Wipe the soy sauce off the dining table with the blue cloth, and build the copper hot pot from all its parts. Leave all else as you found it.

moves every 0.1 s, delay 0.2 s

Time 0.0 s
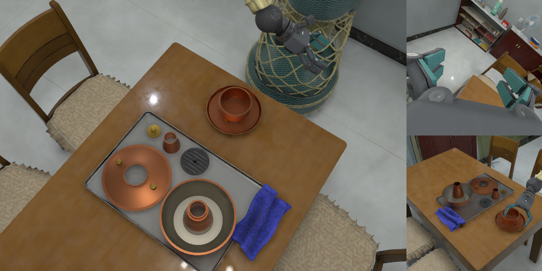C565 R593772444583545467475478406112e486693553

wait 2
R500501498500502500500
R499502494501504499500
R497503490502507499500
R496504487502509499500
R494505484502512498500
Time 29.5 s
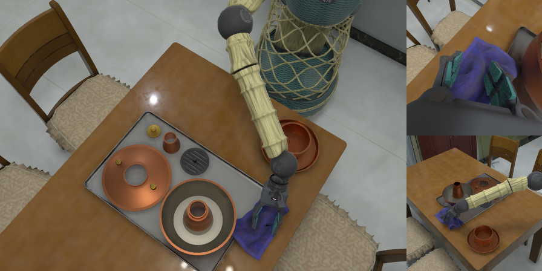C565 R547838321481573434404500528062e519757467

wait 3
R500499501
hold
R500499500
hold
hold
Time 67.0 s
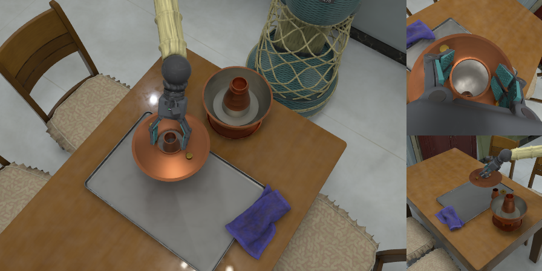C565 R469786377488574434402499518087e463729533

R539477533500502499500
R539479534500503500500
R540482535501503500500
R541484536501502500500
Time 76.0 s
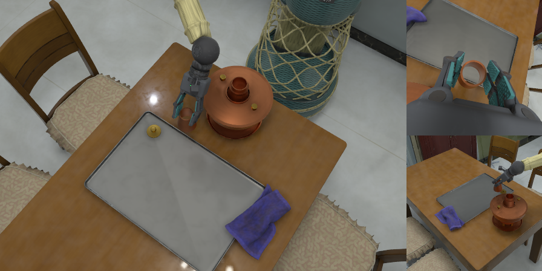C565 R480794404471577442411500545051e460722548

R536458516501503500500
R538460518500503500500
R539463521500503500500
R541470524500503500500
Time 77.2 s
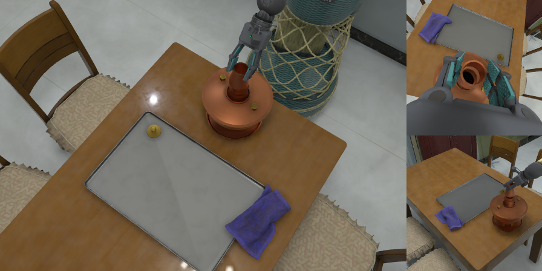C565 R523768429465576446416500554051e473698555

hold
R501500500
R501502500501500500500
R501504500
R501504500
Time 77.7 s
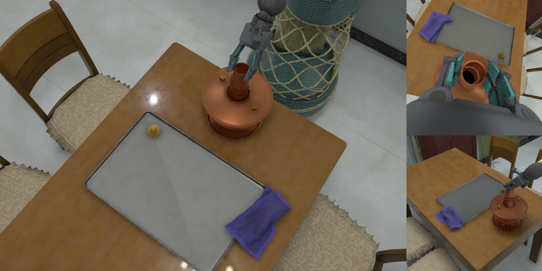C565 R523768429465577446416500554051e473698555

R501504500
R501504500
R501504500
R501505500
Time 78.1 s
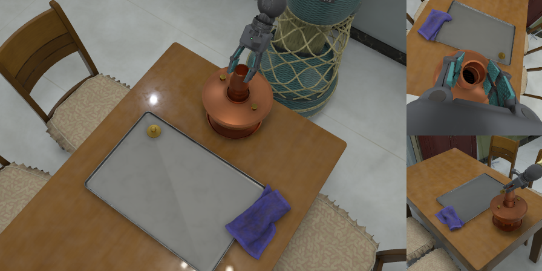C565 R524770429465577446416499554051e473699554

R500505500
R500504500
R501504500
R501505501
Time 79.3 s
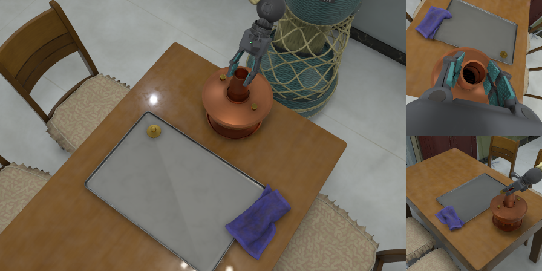C565 R524776429465577446416500554051e472700552

hold
hold
R501499500500500500525
R501500500
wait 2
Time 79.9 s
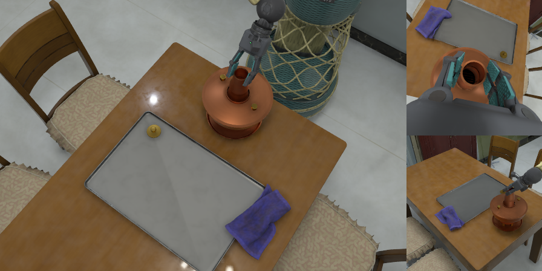C565 R524775429465577447416499554052e472700552

hold
hold
R498494496
R494488490
R486487481
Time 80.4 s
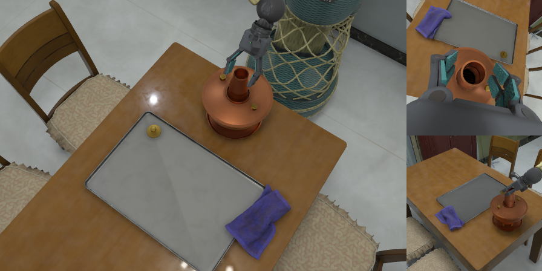C565 R524776429465577446416500554076e473700552

R477490472500501500474
R469496468
R464503469
R459511475499501500500
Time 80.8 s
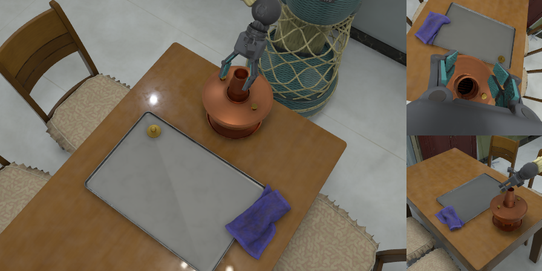C565 R518771421465577447416500555076e473700550

R457518481
R456525488
R458530494499501500500
R459532498
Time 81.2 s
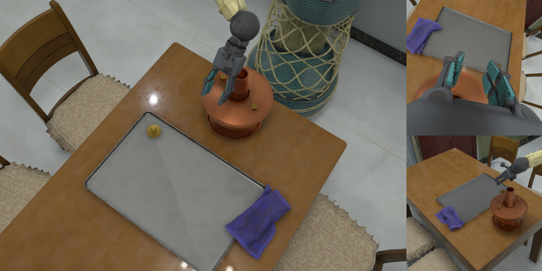C565 R500775410465577447417500556050e470706547

R460534501499501501500
R461535503500501501500
R463535505500501500500
R464536507
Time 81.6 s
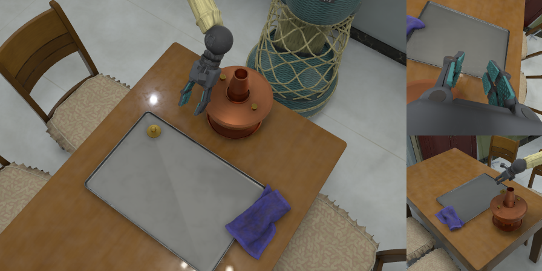C565 R482789408464577447418500557050e463715549

R464536508499501500500
R465536508
R467537508500501501500
R469536508500501501500
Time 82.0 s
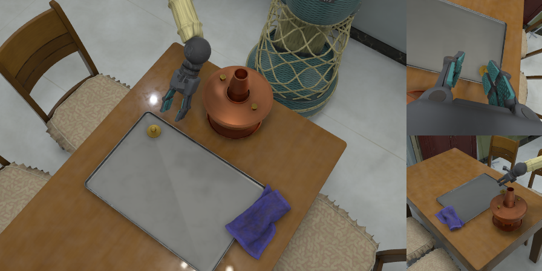C565 R466805411463577447418501558050e457725553

R473533507500501500500
R479525505
R487518503
R494509501
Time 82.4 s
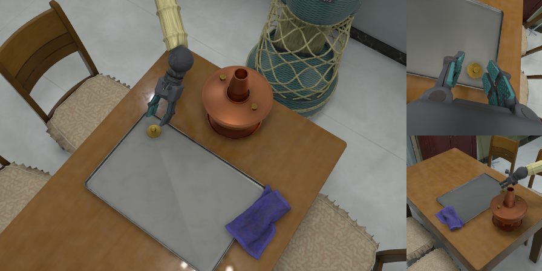C565 R452820414463577448419500559050e452734555

R499502500
hold
hold
R499505497
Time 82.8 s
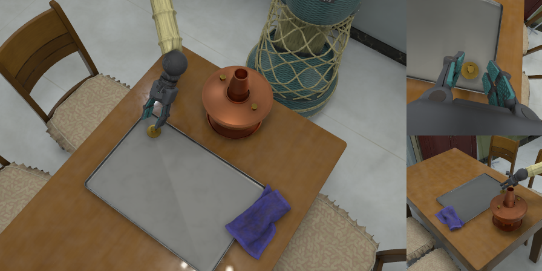C565 R448826415463577448419500559050e451736555

R498512494
R496518491
R495519490
R496516493
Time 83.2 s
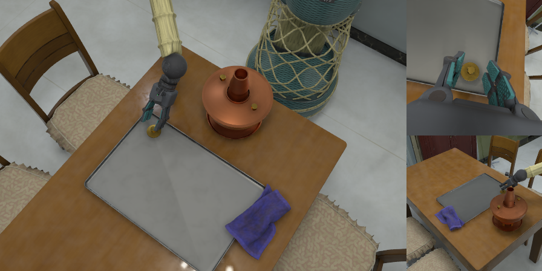C565 R447829413462577448419500559050e452737553

R498512496500500501500
R499507498
R500503500500500500460
R501501500500499500460
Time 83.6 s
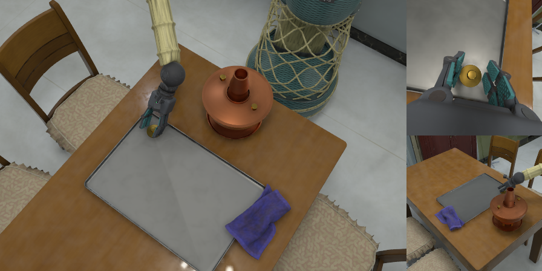C565 R445836410462577448419500559050e453739548

R501499500500497500460
R501499500500498500464
hold
hold
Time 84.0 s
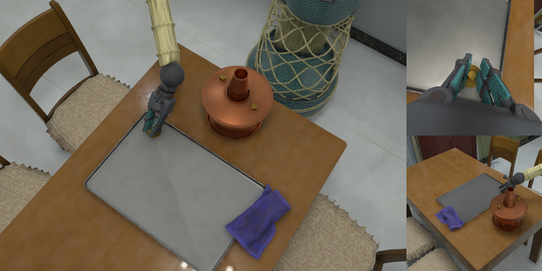C565 R445837410463577447418500557021e452739548

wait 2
R502490500
R504479501
R509466501
R515457501
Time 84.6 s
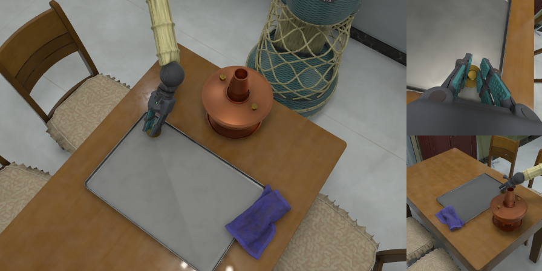C565 R445836410463577447418500557021e452739548

R521453501e504483509
R526453501e505482508
R530453501e507481505
R533455501500501500500
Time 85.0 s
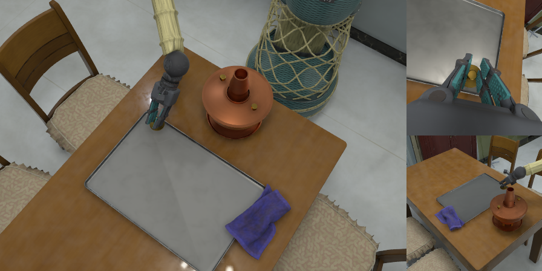C565 R451819410463577447418500557021e453733552

R534456502
R536457502
R536458502
R537459503501501500500
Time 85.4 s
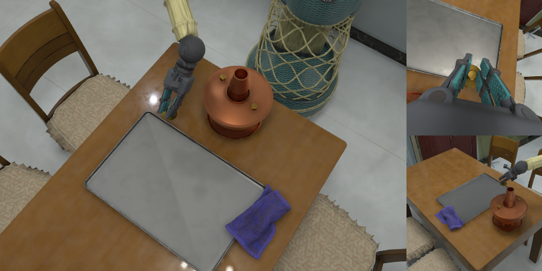C565 R464799411463576447418500558021e457724554

R537459503
R538459504500501500500
R538460505
R538460506
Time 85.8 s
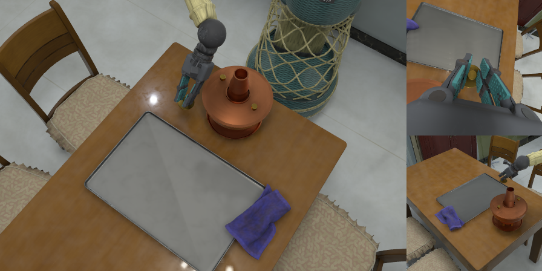C565 R480781412462577448419500558021e462714554

R539463509
R541466512500501500500
R543474517
R544482520
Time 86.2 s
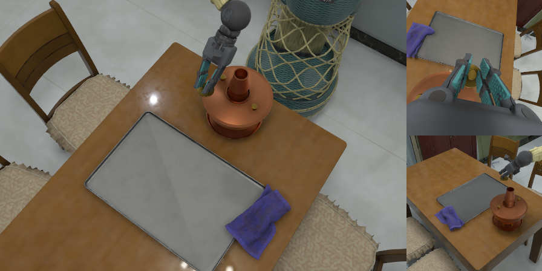C565 R496765415462577448419500559021e469703554

R542493522
R537502523e507491501
R527508518
R517511511
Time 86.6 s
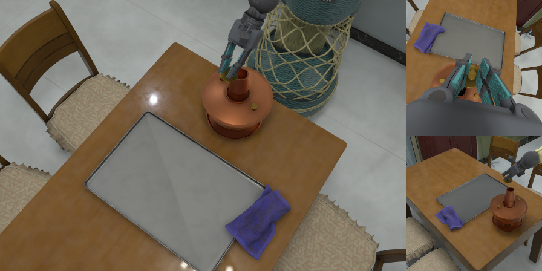C565 R515757424461576448420500560021e476695556

R508508504
R503503501
hold
hold
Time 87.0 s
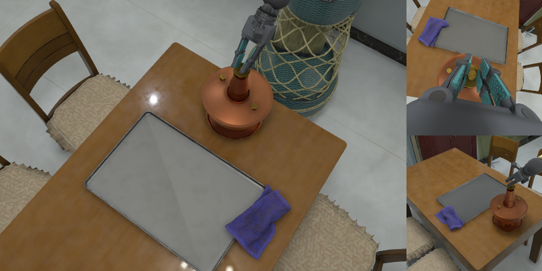C565 R523760429461576448420500560021e477693556

R500500500
R500501499
R500503499
R500504499
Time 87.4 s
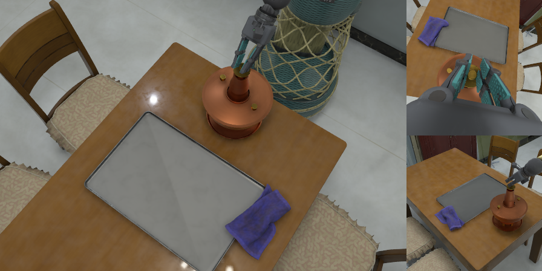C565 R523760429462577448420500560021e477694556

R500505500501500500500
R501505501
R501505500
R500505500
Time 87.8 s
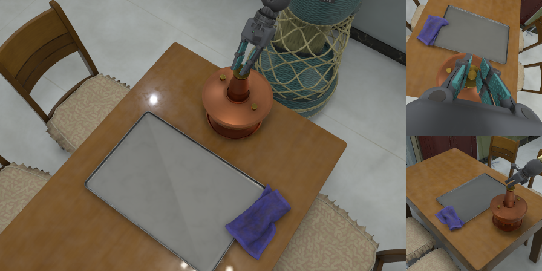C565 R523762429462577449420500560021e477694555

R500504500
R500504500
R501504500
R501503500
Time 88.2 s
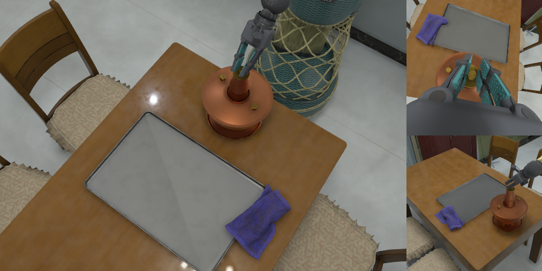C565 R523765429462577449420500560021e476694554

R500500500
R500500500
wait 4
R501500500500500500527
hold
hold
